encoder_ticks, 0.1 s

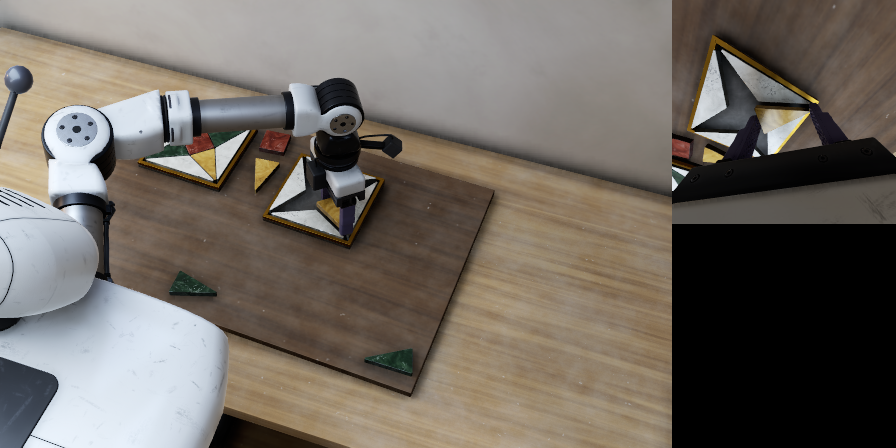R joints -35 104 94 95 76 85 -11, 760 -121 53, -1 0 -100, -75 -66 1, 69. Torso joints 596. Base. Camera -225 -464 1279, 60 21 -77, 34 -94 1
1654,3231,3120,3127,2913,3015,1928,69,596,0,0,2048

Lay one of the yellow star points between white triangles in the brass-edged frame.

1654,3231,3122,3132,2919,3011,1924,61,596,0,0,2048
